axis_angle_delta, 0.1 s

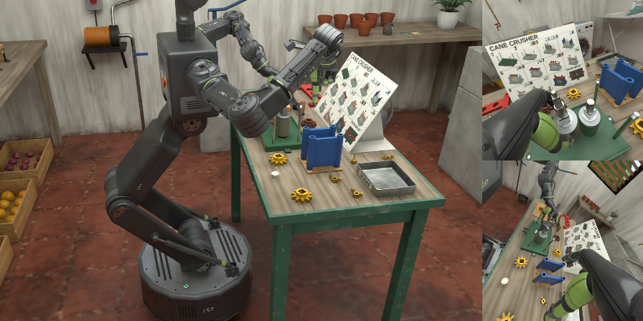R 348 -364 1116, -2 0 -100, 45 89 -1, 96, tips 15 -12 123, 24 105 124, 6 106 125, -10 41 66, -22 39 60. L 376 -3 952, -7 -42 -91, -99 14 1, 48, tips 14 -14 125, 24 -77 125, 6 -77 125, -10 -43 56, -22 -42 51. Base. Camera -231 -1501 1615, 25 83 -50, 96 -29 0

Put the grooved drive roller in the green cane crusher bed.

right position: 0.0 0.0 0.0; thumb: 0.0 0.0 0.0; index: -0.1 0.0 0.0; ring: 0.0 0.0 0.0; little: 0.1 0.0 0.0
left position: 0.1 -0.2 -0.6; rotation: 0.04 0.04 1.00 1.5; gripper: 3.3; thumb: 0.4 -3.7 -1.0; index: -0.2 1.9 -0.4; middle: 0.0 1.8 -0.6; ring: 0.0 0.0 0.0; little: 0.0 0.0 0.0
base: 0.0 0.0 0.0
